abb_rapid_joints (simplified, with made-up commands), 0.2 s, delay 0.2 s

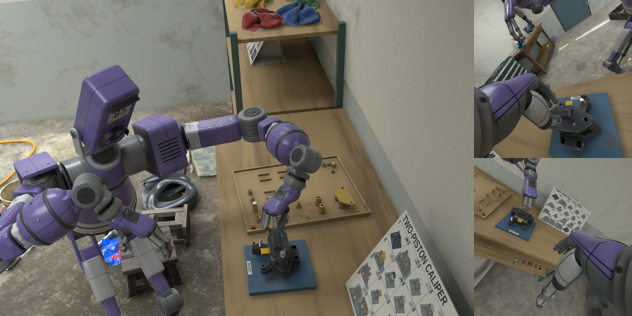R joints 130 42 -65 111 -88 81 -156, 482 -55 1089, 0 1 -100, 67 74 1, 96, tips 15 -12 123, 21 106 124, 4 106 125, -13 107 122. L joints -43 114 79 77 133 -82 -81, 523 325 975, 9 -4 -100, -1 100 -4, 25, tips 16 -27 124, 24 -67 125, 6 -67 125, -10 -40 65. Torso joints 344. Base. Camera 1479 -371 2014, -71 43 -55, 56 83 -7
T_ROB_R: MoveAbsJ [129.7,42.1,-64.9,111.2,-88.3,81.5,-155.7], v10, fine, tool0;
T_ROB_R: g_MoveTo 96.0;
T_ROB_R: Set_thumb [15.0,-12.0,123.1];
T_ROB_R: Set_index [21.1,105.6,124.2];
T_ROB_R: Set_middle [4.0,106.3,125.3];
T_ROB_R: Set_ring [-12.5,106.7,121.6];
T_ROB_L: MoveAbsJ [-42.7,114.4,79.2,77.2,133.2,-81.8,-81.1], v10, fine, tool0;
T_ROB_L: g_MoveTo 25.0;
T_ROB_L: Set_thumb [15.5,-26.8,124.2];
T_ROB_L: Set_index [23.5,-66.9,125.3];
T_ROB_L: Set_middle [6.5,-66.9,125.2];
T_ROB_L: Set_ring [-9.9,-40.3,65.1];
Set_torso [343.8];
Set_base [0.0,0.0,0.0];

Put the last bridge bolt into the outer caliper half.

T_ROB_L: MoveAbsJ [-39.1,93.4,76.2,98.4,127.6,-76.1,-70.2], v500, fine, tool0;
T_ROB_L: g_MoveTo 25.3;
T_ROB_L: Set_thumb [15.4,-26.7,124.3];
T_ROB_L: Set_index [23.4,-66.8,125.3];
T_ROB_L: Set_ring [-9.9,-40.4,65.2];
Set_base [0.0,-0.1,0.0];
